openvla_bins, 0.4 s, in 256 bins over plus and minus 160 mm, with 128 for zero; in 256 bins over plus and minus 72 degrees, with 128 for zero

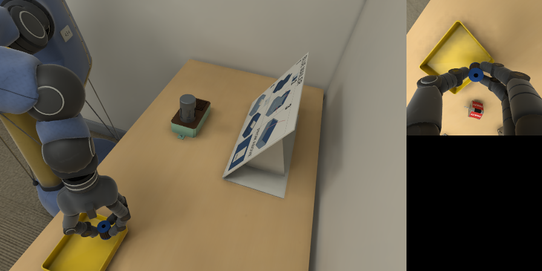R -234 213 638, -5 72 69, 91 -25 32, 19, tips 0 -21 176, 15 20 177, -15 20 178. Base. Camera 686, 5 -72 -69

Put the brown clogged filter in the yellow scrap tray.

101 138 125 128 128 128 7 128 128 128 128 128 128 128 128 128 128 128 128
